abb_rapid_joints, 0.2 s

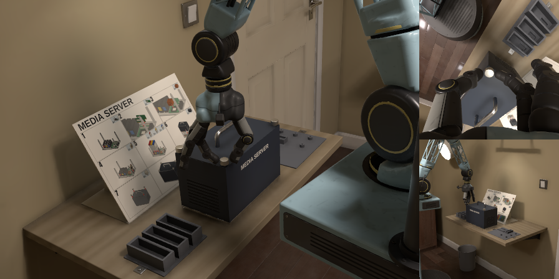R joints 10 18 18 136 -12 28 -24, 493 47 204, -1 0 -100, 75 67 0, 24, tips 0 -25 175, 30 96 176, 0 22 178, -30 96 176. Torso joints 571. Base. Camera -272 776 796, 66 -59 -46, -70 -71 -8
MoveAbsJ [10.3,18.4,18.2,135.8,-11.9,27.6,-24.0], vmax, fine, tool0;
g_MoveTo 23.6;
Set_thumb [0.0,-24.7,175.5];
Set_index [30.3,96.1,175.5];
Set_middle [0.0,22.1,177.7];
Set_ring [-30.3,96.2,175.9];
Set_torso [570.7];
Set_base [0.0,0.0,0.0];

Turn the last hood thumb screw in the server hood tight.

MoveAbsJ [16.7,19.2,25.2,135.9,-16.5,27.7,-43.7], vmax, fine, tool0;
g_MoveTo 32.2;
Set_thumb [0.0,-28.6,175.4];
Set_index [30.3,116.1,163.5];
Set_middle [0.0,27.8,177.5];
Set_ring [-30.3,115.2,164.9];
